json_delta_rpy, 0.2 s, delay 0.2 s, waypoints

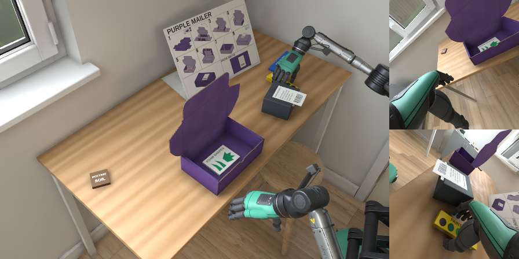R 587 -473 20, 1 2 -100, 40 92 2, 63, tips 15 8 125, 21 86 126, 4 85 125, -13 85 121, -27 87 109. L 517 270 154, 0 0 -100, -99 11 0, 96, tips 15 12 123, 21 -106 124, 4 -106 125, -12 -106 121, -28 -104 102. Base. Camera 478 784 1014, 27 -63 -73, -92 -39 0

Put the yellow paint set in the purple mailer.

{"right": {"position": {"x": 0.1, "y": 0.2, "z": -0.1}, "rotation": {"roll": 0.1, "pitch": 0.0, "yaw": 0.5}, "grip": 0.58, "thumb": {"thumb_x": 0.0, "thumb_y": 4.0, "thumb_z": 0.0}, "index": {"index_x": 0.0, "index_y": -3.0, "index_z": 0.0}, "middle": {"middle_x": 0.0, "middle_y": -5.0, "middle_z": 0.0}, "ring": {"ring_x": 0.0, "ring_y": -5.0, "ring_z": 0.0}, "little": {"little_x": -1.0, "little_y": -5.0, "little_z": 0.0}}, "left": {"position": {"x": 0.1, "y": 0.1, "z": -0.2}, "thumb": {"thumb_x": 0.0, "thumb_y": -0.1, "thumb_z": 0.5}, "index": {"index_x": 0.0, "index_y": 0.0, "index_z": 0.1}, "middle": {"middle_x": 0.0, "middle_y": 0.3, "middle_z": 0.5}, "ring": {"ring_x": 0.1, "ring_y": -0.2, "ring_z": 0.0}, "little": {"little_x": 0.6, "little_y": -0.9, "little_z": -0.7}}, "base": {"forward": 0.0, "left": -0.4, "turn_left": 0.0}}
